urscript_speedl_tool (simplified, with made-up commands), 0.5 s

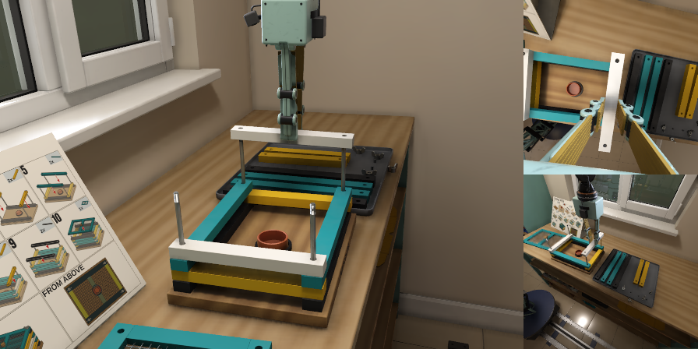R 46 276 952, -2 100 4, 29 -3 96, 29. Base. Camera 492, -2 37 93, 100 5 0

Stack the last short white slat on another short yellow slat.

speedl(in_tool([0.000, 0.000, 0.019, 0.00, 0.00, 0.00]), a=5)
rq_move(238)
set_base([0.000, 0.000, 0.000])
